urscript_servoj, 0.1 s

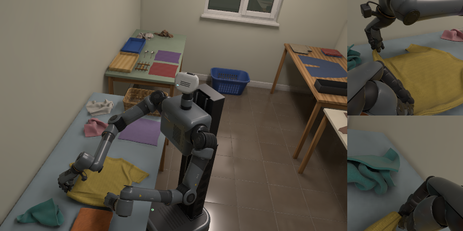R joints 60 24 -59 69 27 -78 76, 725 -80 866, -1 -2 -100, 93 -36 0, 0, tips 15 44 123, 24 52 125, 6 50 124, -13 48 121. L joints 25 19 -2 95 73 -100 -11, 530 121 883, -47 -37 -80, -60 80 -1, 0, tips 16 -39 124, 24 -50 125, 6 -51 126, -13 -48 120. Torso joints 623. Base. Camera 911 1012 2098, -50 -65 -57, -82 56 9
servoj([1.0469, 0.4233, -1.0315, 1.1991, 0.4741, -1.3602, 1.3278]) # right
rq_move(255) # right
set_thumb([0.015, 0.044, 0.123]) # right
set_index([0.024, 0.052, 0.125]) # right
set_middle([0.006, 0.050, 0.124]) # right
set_ring([-0.013, 0.048, 0.121]) # right
servoj([0.4440, 0.3298, -0.0317, 1.6531, 1.2746, -1.7427, -0.1953]) # left
rq_move(255) # left
set_thumb([0.016, -0.039, 0.124]) # left
set_index([0.024, -0.050, 0.125]) # left
set_middle([0.006, -0.051, 0.126]) # left
set_ring([-0.013, -0.048, 0.120]) # left
set_torso([0.623])
set_base([0.000, 0.000, 0.0000])

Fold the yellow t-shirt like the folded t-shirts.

servoj([1.0676, 0.4352, -1.0165, 1.1968, 0.5113, -1.3247, 1.2443]) # right
set_thumb([0.021, 0.074, 0.109]) # right
set_index([0.022, 0.031, 0.115]) # right
set_middle([0.006, 0.043, 0.121]) # right
servoj([0.4575, 0.3315, -0.0149, 1.6236, 1.3018, -1.7606, -0.1888]) # left
set_thumb([0.021, -0.072, 0.109]) # left
set_index([0.022, -0.031, 0.116]) # left
set_middle([0.006, -0.040, 0.120]) # left
set_ring([-0.013, -0.047, 0.120]) # left
set_base([0.000, 0.000, 0.0002])
